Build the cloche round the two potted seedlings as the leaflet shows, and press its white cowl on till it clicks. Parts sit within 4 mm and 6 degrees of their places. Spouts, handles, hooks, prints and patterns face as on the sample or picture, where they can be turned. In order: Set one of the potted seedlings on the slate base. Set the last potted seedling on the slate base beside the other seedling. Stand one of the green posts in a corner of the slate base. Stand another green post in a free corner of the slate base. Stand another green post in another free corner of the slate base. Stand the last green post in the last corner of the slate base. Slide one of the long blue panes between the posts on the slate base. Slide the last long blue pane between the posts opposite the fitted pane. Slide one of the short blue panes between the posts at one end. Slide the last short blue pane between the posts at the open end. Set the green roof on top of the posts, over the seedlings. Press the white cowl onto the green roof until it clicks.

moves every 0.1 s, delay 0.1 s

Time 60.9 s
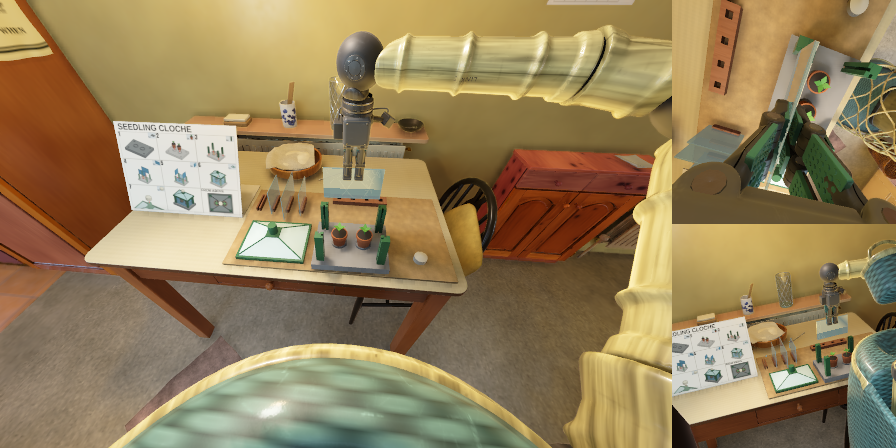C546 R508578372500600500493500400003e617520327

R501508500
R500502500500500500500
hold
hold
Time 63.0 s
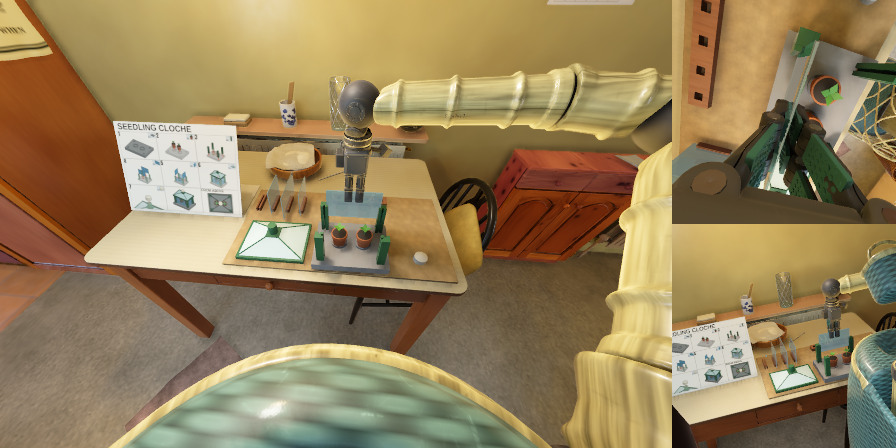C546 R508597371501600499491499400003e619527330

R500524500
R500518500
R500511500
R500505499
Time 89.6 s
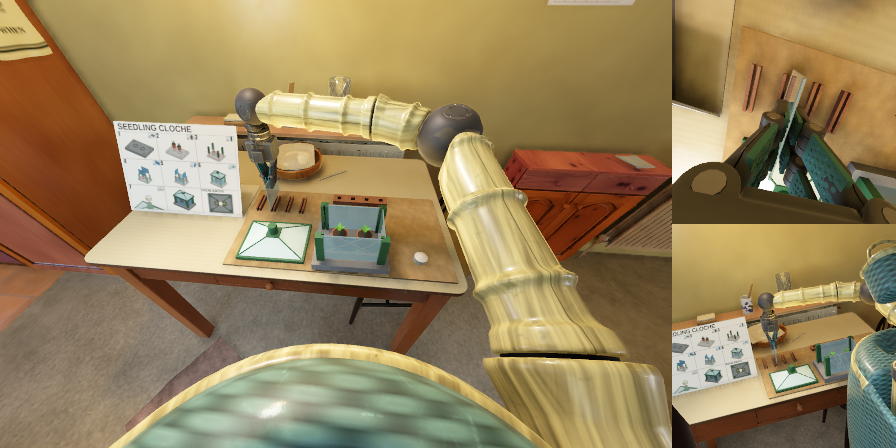C546 R442606406500600499599500489002e551547357

R529480470
R532480466
R533480465
R533481464
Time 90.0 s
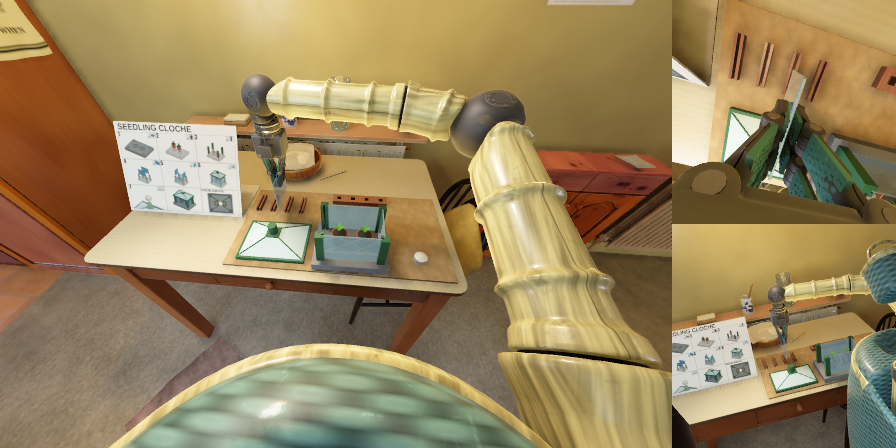C546 R453597394499600501599501490002e566540354

R533480464
R533480465
R533480465499499499500
R533480465
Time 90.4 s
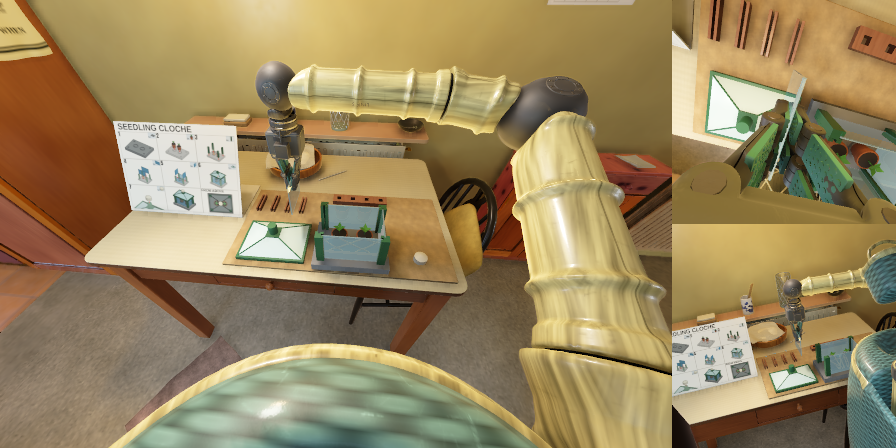C546 R467589379499600500599501490002e583534349

R532481465
R531482467
R525487474
R517493482
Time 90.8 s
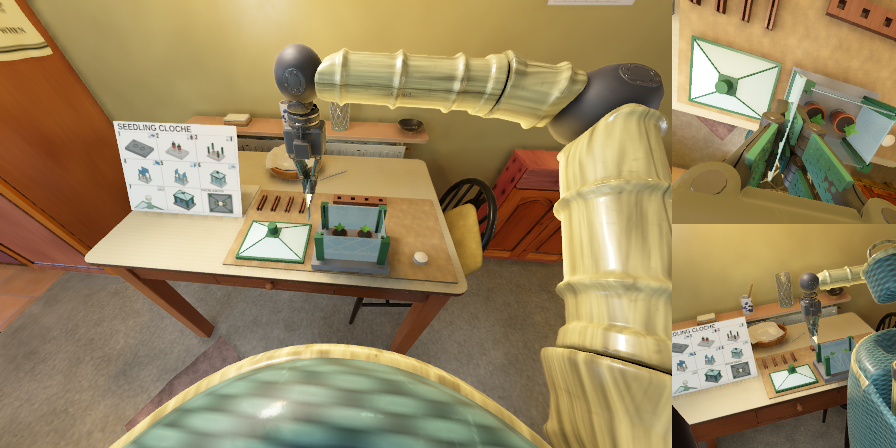C546 R481580364500600501600500491002e598529342

R509502490e509504497
R504509496
R501508499
hold
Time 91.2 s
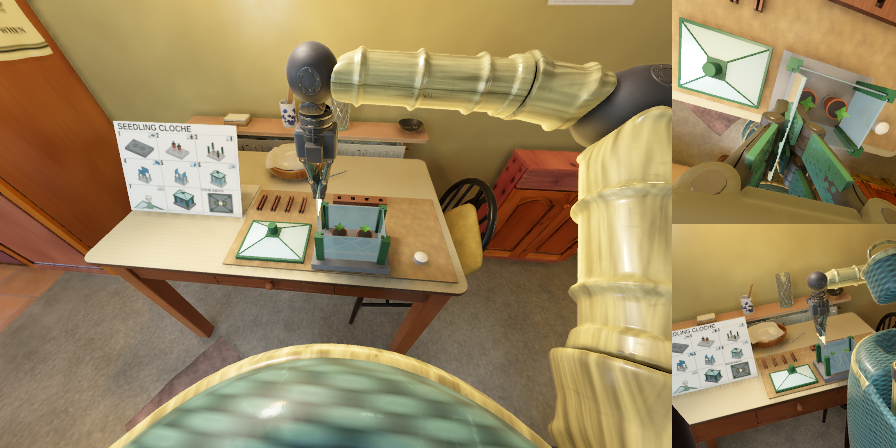C546 R486580359500600500600500491002e604529339

hold
hold
R500503500
R500507500
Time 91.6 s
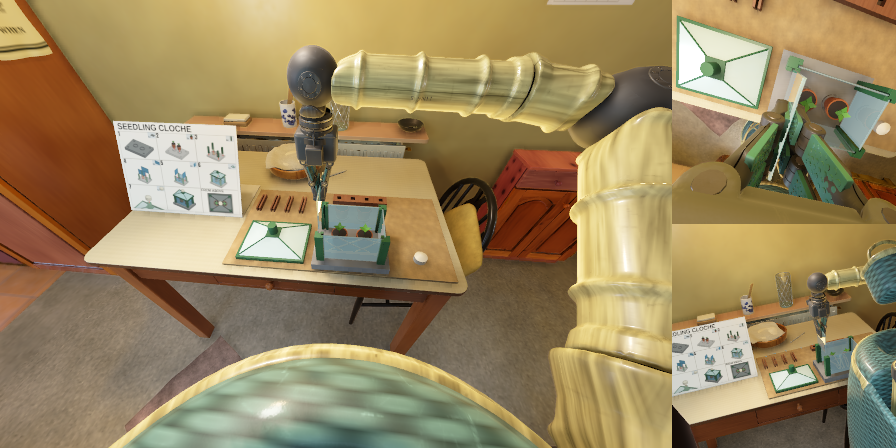C546 R486581359500600500600500491002e604529339

R500508500
R500508500
R499507500500499500500
R499506500
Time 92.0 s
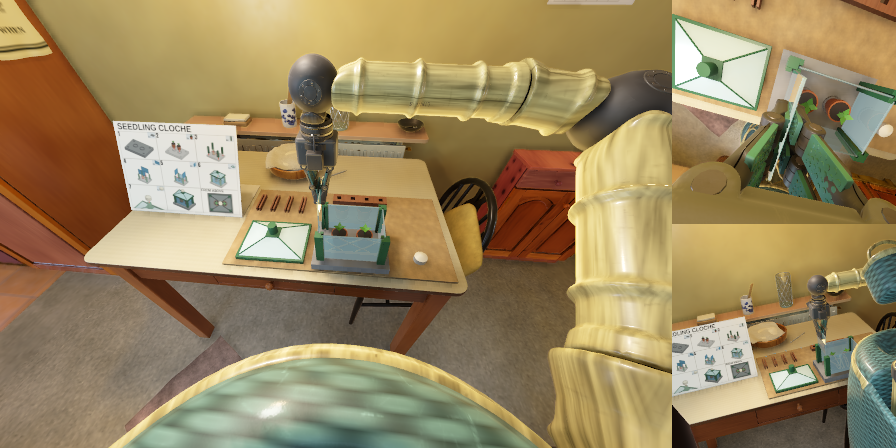C546 R486584359500600500600500491002e604531340

hold
R500501499
hold
hold
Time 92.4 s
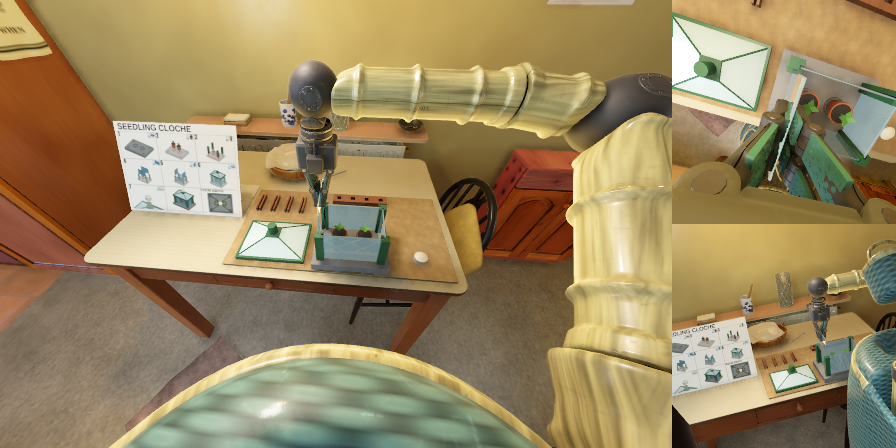C546 R486586359500600500600500492002e604532340

R500505500
R500512500
R499520500
R499526500499501499500
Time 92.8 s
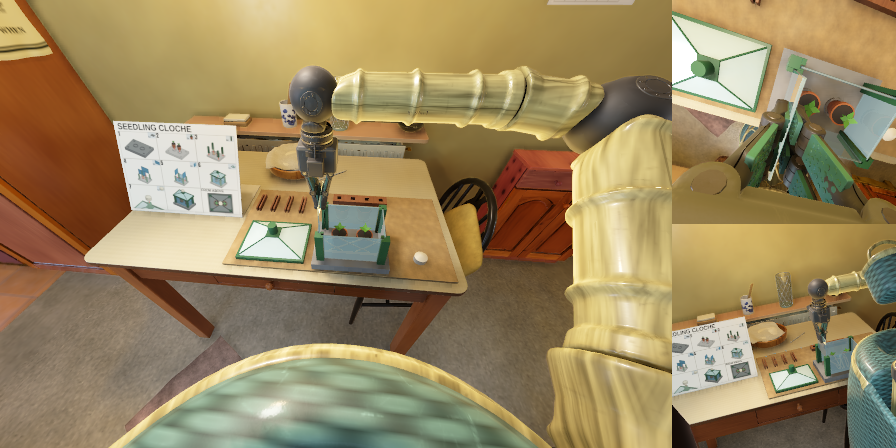C546 R486588359500600500600500492002e604533341

R499529500
R499529500
R500527500e500516505
R500524500e499517505
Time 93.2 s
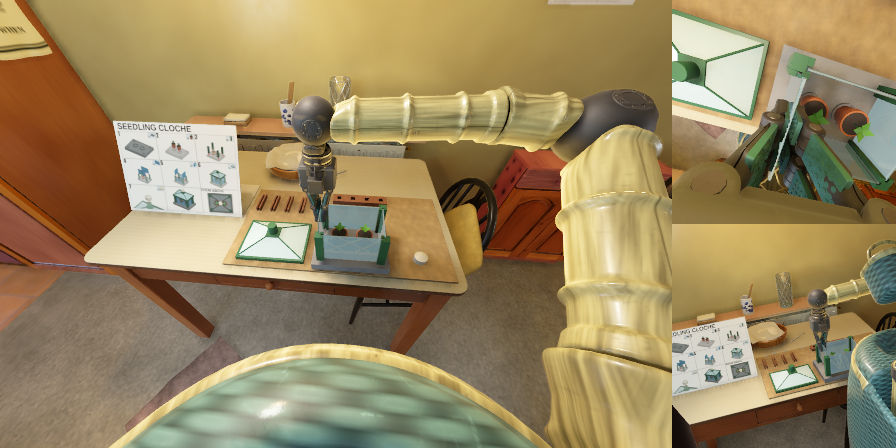C546 R486600359501600499600499491002e603538343

R500518500e500511503
R500511500
R500505500
hold
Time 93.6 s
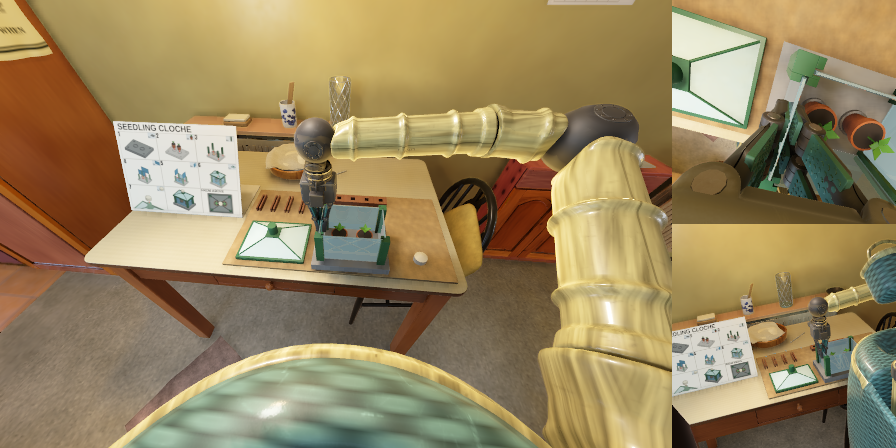C546 R486609359501600499600499491002e604543344

hold
R500500500500500499518
hold
hold
